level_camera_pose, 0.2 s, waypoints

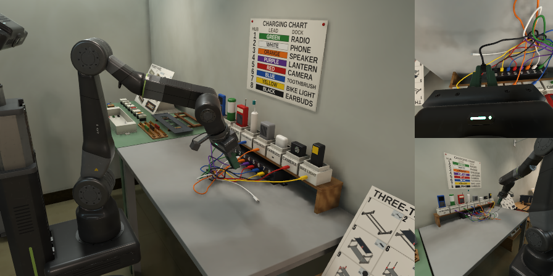R 95 466 986, 40 89 22, -47 0 88, 11. Base. Camera 610, 0 36 93, 100 -1 0
R524616497540589522453500588011 B500500500

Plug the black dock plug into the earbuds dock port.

R530616494541589522453501588000
